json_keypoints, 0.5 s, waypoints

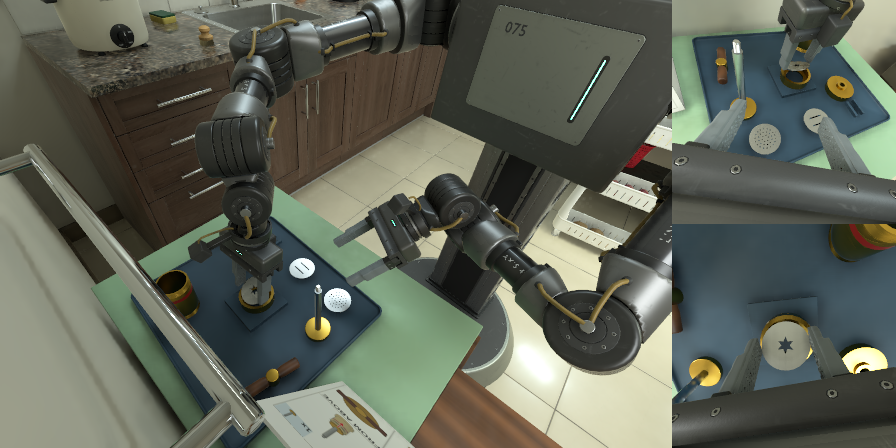R 624 -180 64, 16 2 -99, 15 -99 0, 53. L 476 -77 124, 74 -41 -54, -49 -87 0, 82. Base. Camera 767 173 590, -51 -50 -70, -73 68 4
{"right": {"points": [604.9, -183.1, 182.2, 618.3, -144.3, 63.7, 629.0, -216.6, 63.7]}, "left": {"points": [388.1, -28.1, 189.0, 451.6, -122.0, 124.5, 501.3, -32.9, 124.4]}, "base": [0.0, 0.0, 0.000]}

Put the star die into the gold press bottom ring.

{"right": {"points": [604.2, -184.0, 166.1, 616.6, -138.3, 47.6, 629.2, -224.5, 47.6]}, "left": {"points": [388.2, -28.1, 188.9, 451.7, -122.0, 124.4, 501.4, -32.9, 124.4]}}
